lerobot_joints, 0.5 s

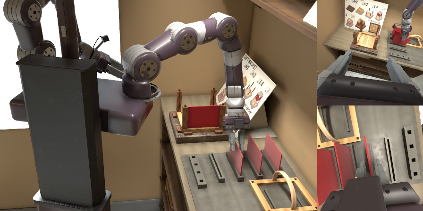R joints 50 65 6 97 129 -31 -21, 223 -524 946, -40 -14 -91, -34 94 0, 26. L joints -14 -12 63 118 124 51 10, 336 -29 1169, 37 -75 -54, -90 -44 -1, 94. Torso joints 900. Base. Camera -1060 -523 1762, 87 21 -45, 24 -97 0
{"right_j1.pos": 50.3, "right_j2.pos": 64.9, "right_j3.pos": 6.5, "right_j4.pos": 97.3, "right_j5.pos": 128.7, "right_j6.pos": -30.6, "right_j7.pos": -21.3, "right_grip.pos": 27, "left_j1.pos": -13.9, "left_j2.pos": -11.8, "left_j3.pos": 63.3, "left_j4.pos": 118.0, "left_j5.pos": 124.2, "left_j6.pos": 51.0, "left_j7.pos": 9.7, "left_grip.pos": 100, "t1.pos": 899.7, "forward.pos": 0.0, "left.pos": 0.0, "turn_left.pos": 0.0}

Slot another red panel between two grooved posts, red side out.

{"right_j1.pos": 50.4, "right_j2.pos": 65.0, "right_j3.pos": 6.4, "right_j4.pos": 97.1, "right_j5.pos": 128.7, "right_j6.pos": -30.7, "right_j7.pos": -21.5, "right_grip.pos": 0, "left_j1.pos": -14.0, "left_j2.pos": -11.8, "left_j3.pos": 63.3, "left_j4.pos": 117.9, "left_j5.pos": 124.2, "left_j6.pos": 51.0, "left_j7.pos": 9.7, "left_grip.pos": 100, "t1.pos": 899.7, "forward.pos": -0.1, "left.pos": -0.2, "turn_left.pos": 0.0}
